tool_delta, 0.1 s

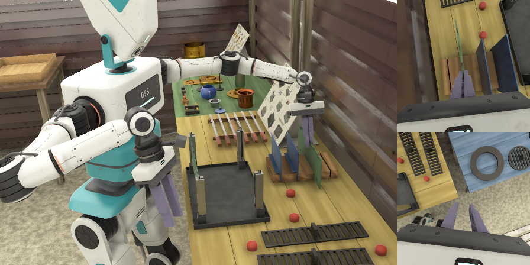R -102 648 897, 22 97 -9, -39 0 -92, 34. L 387 803 1546, 4 94 -34, -100 2 -5, 3. Base. Camera 920, -2 43 90, 100 6 0

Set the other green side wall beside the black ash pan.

L505500485500500500497 B500500500
